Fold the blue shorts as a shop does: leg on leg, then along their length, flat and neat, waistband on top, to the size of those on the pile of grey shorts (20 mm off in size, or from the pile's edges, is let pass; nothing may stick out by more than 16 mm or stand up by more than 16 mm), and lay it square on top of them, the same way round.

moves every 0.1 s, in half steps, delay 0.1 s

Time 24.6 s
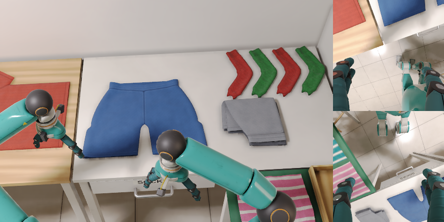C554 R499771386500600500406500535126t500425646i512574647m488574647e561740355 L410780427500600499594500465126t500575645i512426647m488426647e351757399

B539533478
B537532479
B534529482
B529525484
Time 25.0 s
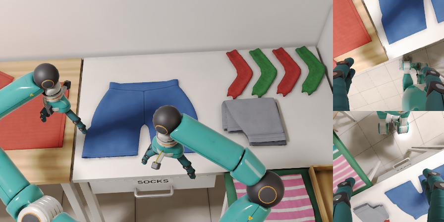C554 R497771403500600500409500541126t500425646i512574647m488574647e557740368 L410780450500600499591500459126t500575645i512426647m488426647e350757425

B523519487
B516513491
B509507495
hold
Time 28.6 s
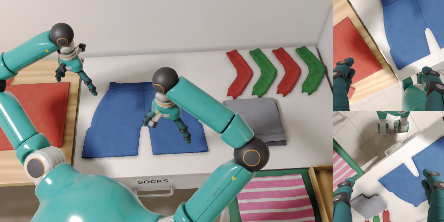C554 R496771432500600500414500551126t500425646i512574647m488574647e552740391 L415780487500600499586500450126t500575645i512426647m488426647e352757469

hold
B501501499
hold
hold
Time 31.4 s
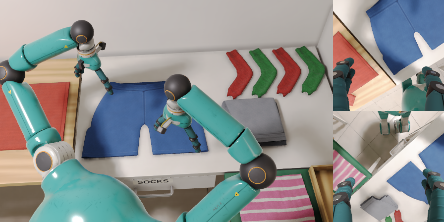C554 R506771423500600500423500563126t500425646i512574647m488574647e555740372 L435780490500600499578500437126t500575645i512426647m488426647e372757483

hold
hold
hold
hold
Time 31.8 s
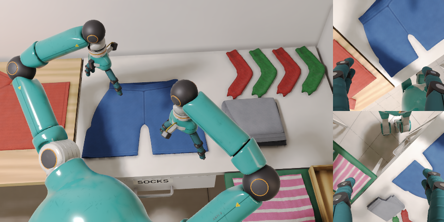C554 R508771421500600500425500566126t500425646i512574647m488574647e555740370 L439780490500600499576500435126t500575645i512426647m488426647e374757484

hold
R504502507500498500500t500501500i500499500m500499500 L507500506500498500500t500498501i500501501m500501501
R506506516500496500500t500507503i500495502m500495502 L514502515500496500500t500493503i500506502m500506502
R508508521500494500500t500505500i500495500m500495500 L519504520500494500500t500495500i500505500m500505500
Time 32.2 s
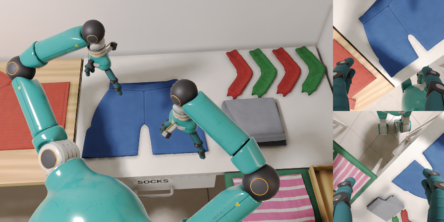C554 R508771422500600500424500565126t500426646i512573647m488573647e556740371 L439780491500600499576500436126t500574646i512426647m488426647e375757484

R510510522500492500500 L521504521500492500500e521504513
R510510524500492500500t500501498i500498499m500498499 L523504521500492500500i500502499m500502499e523504513
R511510526500492500500t500502499i500497499m500497499 L524504524500492500500t500498499i500503499m500503499e524500511
R511512526500492500500t500503500i500496500m500496500 L526504524500492500500t500497500i500504500m500504500e522502511
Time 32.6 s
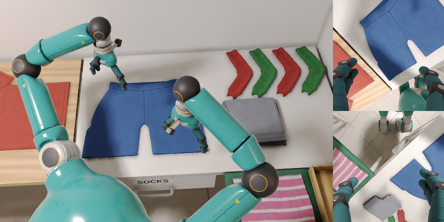C554 R511774427500600500420500560120t500431646i512568647m488568647e556742374 L444781495499600499580500440120t500570646i512432647m488432647e380757486

R511512526500490500500t500504500i500496500m500496500 L526506524500490500500t500496500i500504500m500504500
R513514527500490500500t500504500i500496500m500496500 L528508525502490501500t500496500i500504500m500504500
R513516527502490501500i500496500m500496500 L529508528502490499500i500504500m500504500
R512518529502490501500t500503500i500496500m500496500 L531510528501490498500t500497500i500504500m500504500
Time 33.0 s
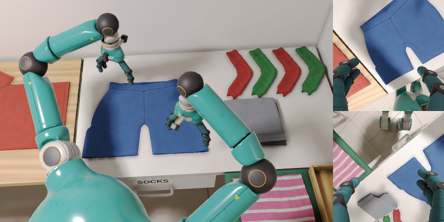C554 R513776432500600499416500555110t500436646i512562647m488562647e556745378 L450783501499600500584500446110t500565646i512437647m488437647e385756489

R512518529500490500500t500503500i500496500m500496500 L531510528500490500500i500504500m500504500
R514518529501490498500t500503500i500496500m500496500 L533512529500488500500t500497500i500504500m500504500
R515520527501488498500t500506500i500496500m500496500 L533514529500488500500t500493500i500504500m500504500
R513522527500488500500t500503500i500496500m500496500 L533516529502490501500t500497500i500504500m500504500
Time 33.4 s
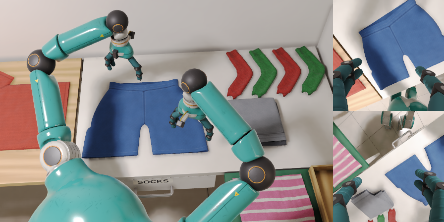C554 R516781439500600500412500548101t500439646i512558647m488558647e556748382 L457785507500600499588500453102t500561646i512442647m488442647e392756490

R513522527500488500500t500506500i500496500m500496500e499510510 L533516529502488499500t500494500i500504500m500504500
R513522527500488500500t500502500i500496500m500496500 L535516529501488498500t500498500i500504500m500504500e530494503
R513524525502488501500t500506500i500496500m500496500 L535518529500488500500t500494500i500504500m500504500
R513526525502488501500t500502500i500495500m500495500 L535520529502488501500t500498500i500505500m500505500
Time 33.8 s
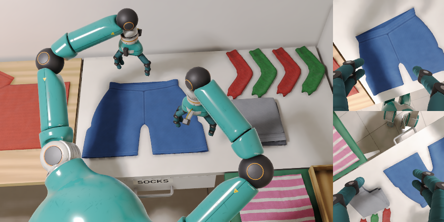C554 R519785444500600499408500540092t500444646i512554647m488554647e555750384 L464788513500600499592500460093t500556646i512446647m488446647e398756491

R514528523500488500500t500506500i500495500m500495500 L535522529502488501500t500494500i500505500m500505500
R512528522500488500500t500502500i500495500m500495500 L536522527501488498500t500493500i500505500m500505500
R513528520500488500500t500506500i500495500m500495500 L536524527501488498500i500505500m500505500
R511528520501488498500t500507500i500495500m500495500 L536526527500488500500t500494500i500505500m500505500
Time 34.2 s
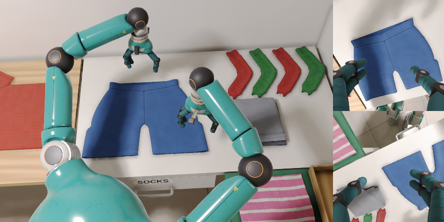C554 R522791449499600500405500532082t500449646i512549647m488549647e556754387 L472793519500600500595500469082t500550646i512451647m488451647e406756492

R511530520501488498500i500495500m500495500 L536526525500488500500i500505500m500505500
R511532518500488500500t500506500i500495500m500495500 L534526525502488501500t500495500i500505500m500505500
R510530515500488500500i500495500m500495500 L534528525502488501500i500505500m500505500
R511532514500488500500t500501500i500495500m500495500 L535528523501488498500t500499500i500505500m500505500
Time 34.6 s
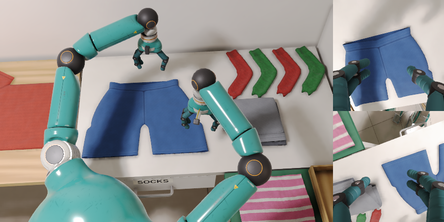C554 R525798454500600500402500521068t500457646i512542647m488542647e557759390 L480799526499600500598501479069t500543646i512458647m488458647e417759493

R511532514502488501500t500504500i500495500m500495500 L533528522501488498500t500496500i500505500m500505500
R509532513502490501500t500505500i500495500m500495500 L533530522502490501500i500505500m500505500
R507530511500490500500i500495500m500495500e504512501 L532530520502490501500t500495500i500505500m500505500
R508532509500490500500t500505500i500495500m500495500e504510501 L530528519501490498500t500495500i500505500m500505500
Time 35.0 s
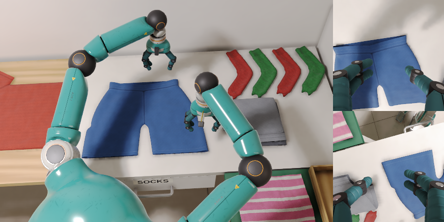C554 R527805456500600500401500513059t500461646i512537647m488537647e558763391 L488806530499600500599501487060t500540646i512463647m488463647e426762493

R508530509500490500500t500505500i500495500m500495500 L530528519501490498500t500495500i500505500m500505500
R508528507500490500500t500505500i500495500m500495500 L528528517500490500500t500495500i500505500m500505500
R507530506500490500500t500505500i500495500m500495500 L528528517500490500500t500494500i500505500m500505500
R507528506500490500500t500506500i500496500m500496500 L526526516502492501500t500494500i500505500m500505500
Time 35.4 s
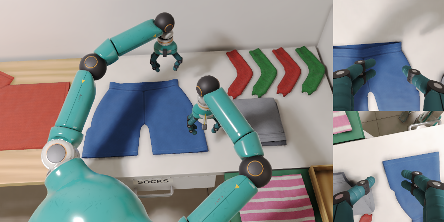C554 R529812458500600500400500505048t500466646i512531647m488531647e559767391 L494812534500600500600500495048t500534646i512469647m488469647e435766492

R505526504500492500500t500506499i500496499m500496499 L523526515502492501500t500495499i500504499m500504499
R505526504500494500500t500511497i500492498m500492498 L521524513500492500500t500490497i500508498m500508498
R505524504500494500500t500501500i500499500m500499500 L521524513500492500500t500499500i500501500m500501500
R505522504500494500500 L520522510500494500500
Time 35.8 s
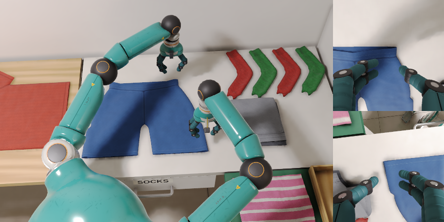C554 R530818459500600500400500499032t500475644i512525646m488525646e560770392 L499818537500600500600500501033t500525644i512475646m488475646e444770490

R504518501500494500500 L516518509502496501500i500497501m500497501
R502510501 L509510505
L503502503501498498500
hold
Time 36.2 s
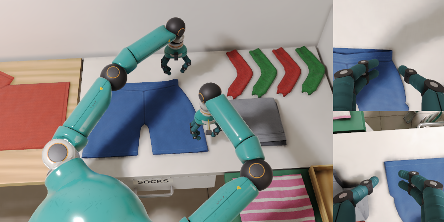C554 R530821459500600500400500496038t500472646i512527647m488527647e560771392 L502821539499600500600501504038t500528646i512473647m488473647e449773488

L500500500500500500500
R500502500 L500502500
R500508500 L500508500
R499516502 L499516498
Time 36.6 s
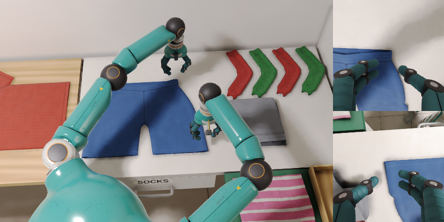C554 R530821459500600500400500496038t500472646i512527647m488527647e560771392 L502821539500600500600500504038t500528646i512473647m488473647e449773488

R497522503 L499522498
R497526503 L499526498
R497528503 L499530498
R497530503502498499500e501510502 L499530498
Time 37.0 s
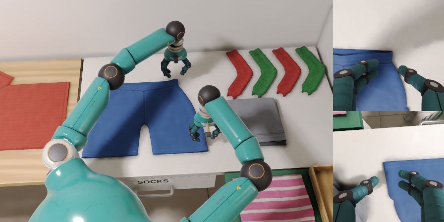C554 R530826460500600500400500496038t500472646i512527647m488527647e560774392 L502825539500600500600500504038t500528646i512473647m488473647e446774490

R497532503e502508501 L498530499
R497530503500500500500 L499532498
R497530503 L499532498
R499526504 L499526498
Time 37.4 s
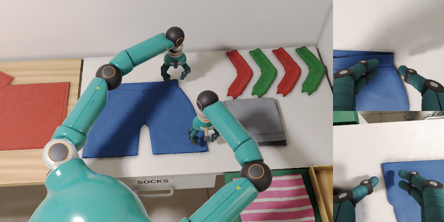C554 R529832460500600500400500495038t500472646i512527647m488527647e561776393 L502832538500600500600500504038t500528646i512473647m488473647e444777492

R499524502 L499522498
R498518501 L499518498
R498510501 L500510500
L500504500
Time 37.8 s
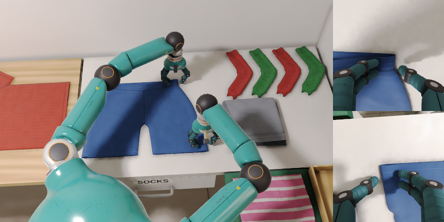C554 R529838461500600500400500495038t500472646i512527647m488527647e561779394 L501838538500600500600500505038t500528646i512473647m488473647e442779493

hold
hold
hold
R500502500 L500502500
R500504500 L500504500
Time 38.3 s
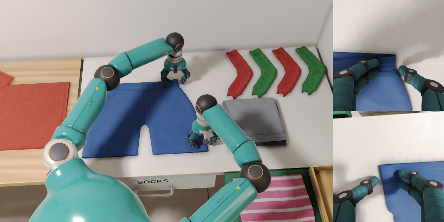C554 R529838461500600500400500495038t500472646i512527647m488527647e561779394 L501838538500600500600500504038t500528646i512473647m488473647e442779493

R500506500 L500506500
R500506500 L500506500
R500506500 L500506500
R500506500 L500506500
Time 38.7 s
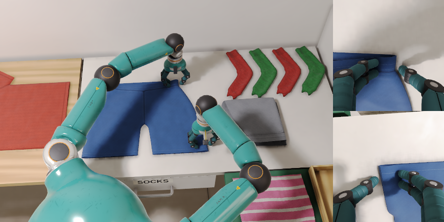C554 R529839461500600500400500495038t500472646i512527647m488527647e561780394 L501839538500600500600500504038t500528646i512473647m488473647e442780493

R500506500 L500506500
R500506500 L500506500
R500506500 L500506500
R500506500 L500506500
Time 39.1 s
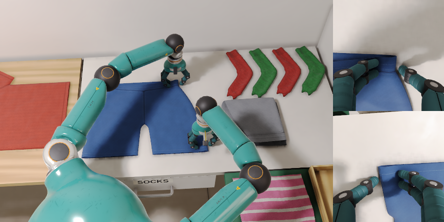C554 R529840461500600500400500495038t500472646i512527647m488527647e561781394 L501840538500600500600500504038t500528646i512473646m488473646e442780493

R500506500
R502506501
R502506501 Lm500499501
Li500499501
Ri500501501m500501501 Li500498501m500498501
hold
Rt500501499i500501500 Lt500499499i500500501m500499500
R500506500t500505499i500497500m500497500 L498508499t500498500i500501500m500501500
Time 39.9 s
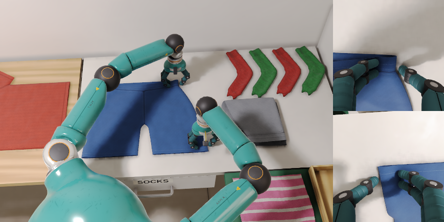C554 R529840461500600500400500495037t500472646i512527646m488527647e561781394 L501840538500600500600500504038t500528646i512473647m488473647e442780493

R498506499t500503500 Lt500497500i500503500m500503500
R496506499t500504499i500497499m500496499 L496506501t500496499i500503499m500503500
R498506499t500502500i500498500m500497500 L496506501t500497500i500503500
R498506499t500505499i500497500m500497500 Lt500496499i500502500m500502500
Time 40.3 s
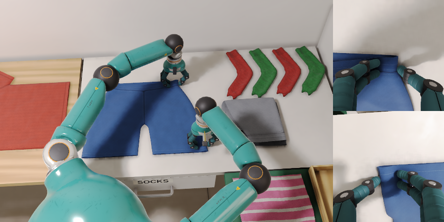C554 R528841461500600500400500495030t500476645i512524646m488524646e561781394 L500840538499600500600501504031t500524645i512477646m488477646e441780493

R498504499t500511497i500492498m500491498 L498506501t500490498i500507499m500506499
R498506501t500519493i500485496m500485496 L496506501t500482493i500513496m500513496
R498506501t500520491i500483494m500483494 L496506501t500478491i500518494m500517495
R496504499t500515494i500487496m500486496 L496506501t500483493i500515495m500515496
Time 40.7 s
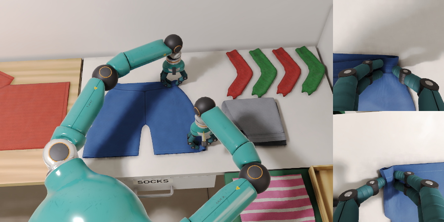C554 R527841461500600500400500495001t500493639i512511643m488511643e560781394 L500840537500600500600500504004t500509640i512488643m488487643e440780494

R496502499t500507498i500492498 Lt500491497i500510498
R496502499t500504500i500495500m500494499 L496502499t500495500m500507499
R496504501t500504500 L496504501t500496500i500505500m500506499
R496506501m500495499 L496506501m500505499
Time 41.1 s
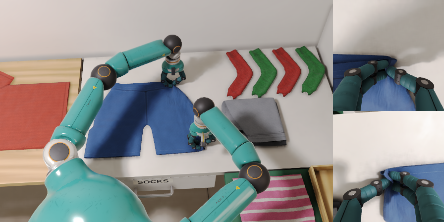C554 R527841461500600500400500495000t500495640i512509643m488509643e560781395 L499840537500600500600500504000t500505640i512492643m488491644e439780494

R496506501t500506498i500494498m500493498 L494508500i500505499m500506499
R496506501t500507498 L493508502t500495499
R494506500t500510496i500491497m500490497 L493508502t500493498i500507498m500507498
Rt500512495i500490497m500489496 L493508502t500490496i500509496m500509496
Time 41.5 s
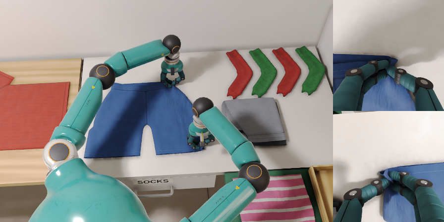C554 R526841461500600501400500496000t500495641i512508643m488509644e560781395 L499840537500600500600500504000t500506641i512492644m488491644e437779495

R494506500t500513494i500489496m500487495 L493508502t500487494i500511495m500511495
Rt500514493i500488495 Lt500485492i500513494m500513494
Rm500486495 Lm500514494
Ri500487495m500486494 L498506501
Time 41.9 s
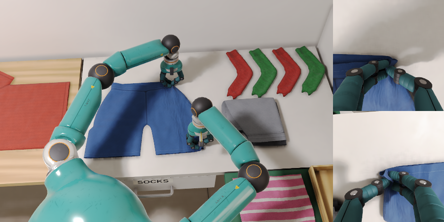C554 R525841461500600501400500495000t500495642i512507644m488508645e560781395 L498840537500600500600500504000t500505641i512493644m488492644e436779495

R500506500 Li500513494
Rt500515492 Lt500485492
Rm500486494 L498508501
Ri500487494
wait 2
R498496499 L499502502
R498484499 L498496501
R498474499m500485493 L498488501
R498466499 L496482501
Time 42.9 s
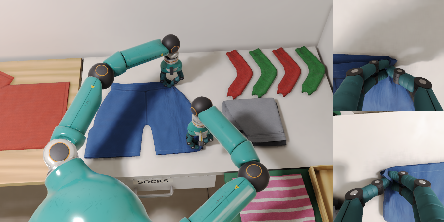C554 R525839461500600500400500495000t500495642i512507644m488508645e560780395 L498840537500600500600500504000t500505642i512493644m488492645e436779495

R494464498 L496480501
R492462500 L496478501
R490460499 L496476501
R485458500 L492476500
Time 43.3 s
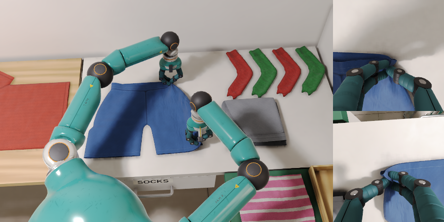C554 R523831461500600500400500495000t500495642i512507644m488508645e558776395 L497835537500600500600500504000t500504642i512493644m488492645e435776495

R482458499 L490476499
R480458498 L489474501
R478456498e486470504 L487474500
R473456498 L484474499
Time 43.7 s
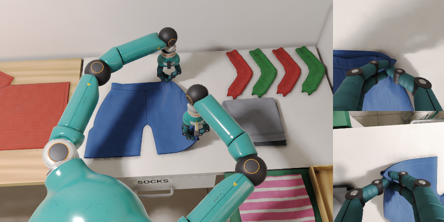C554 R519821461500600500400500495000t500495642i512507644m488508645e556771397 L495829537500600500600500504000t500504642i512493644m488492645e433773495

R469458499 L482476499
R465458498 L481476501
R463460497 L479478500
R459462496 L478480498
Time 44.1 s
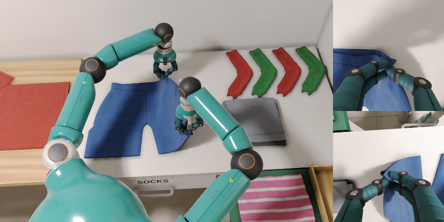C554 R512812460500600500400500495000t500495642i512507644m488508645e551766399 L490824537500600500600500504000t500504642i512493644m488492645e428771495

R457466498 L475480499
R457468498 L475480499
R455472497 L473482498499500498500
R455474497 L473486500499500496500
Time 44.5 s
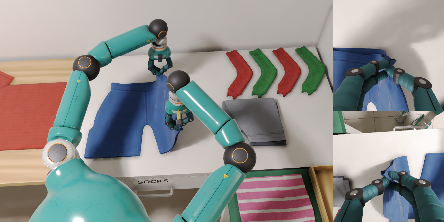C554 R503805460500600500400500496000t500495642i512507644m488508645e546761402 L485820537500600500600500504000t500504642i512493644m488492645e422768496

R455478497e471480512 L473488500500500494500
R457480498e472480510 L473488498500500494500
R457482498e471484512 L473490498499500496500
R457484498e473490513 L475492499499500496500
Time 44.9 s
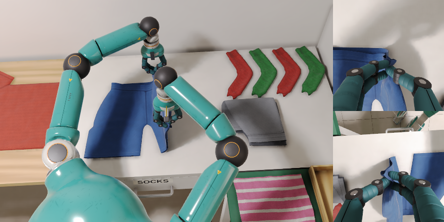C554 R495800459500600500400500496000t500495642i512507644m488508645e541758404 L480817537504600500600496504000t500504642i512493644m488492645e415768497

R461490497e476490512 L479494500499500496500
R465492498e476490510 L479494500499500496500
R469492499e479492508 L482496499501500496500
R473496498e481494509 L484498499
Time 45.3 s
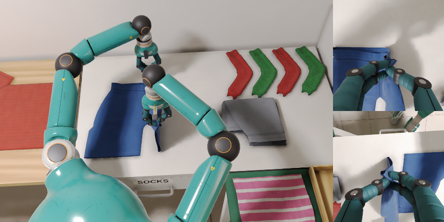C554 R486797459500600500400500495000t500495642i512507644m488508645e536756406 L475816536507600500600493504000t500504642i512493644m488492645e409767497

R484496499 L492498500
hold
L500500500
hold
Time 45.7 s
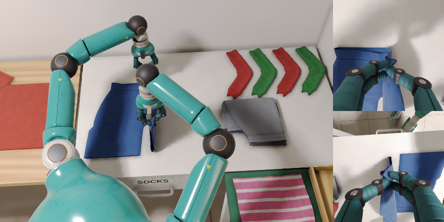C554 R482797459500600500400500496000t500495642i512507644m488508645e533755407 L473815536508600501600492504000t500504642i512493644m488492645e406767497

hold
hold
hold
hold
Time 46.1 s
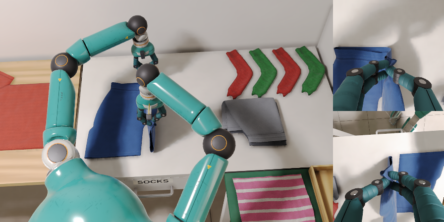C554 R482797459500600500400500496000t500495642i512507644m488508645e533755407 L473815536508600501600492504000t500504642i512493644m488492645e406767497

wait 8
R492496500 L494494500499500498500
R482492499498500501500 L490488499499500496500
R474492496 L486490498500500494500
R473496498 L484496499
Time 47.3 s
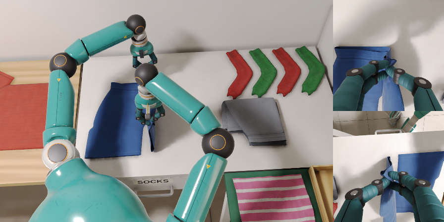C554 R479796459499600499400499496000t500495642i512507644m488508645e531755408 L472814536510599500599490504000t500504642i512493644m488492645e403767496

R471498500 L484498499499500496500
R469498499 L484500499
R465500498 L480500498501500496500
R465502498 L480500498501500496500
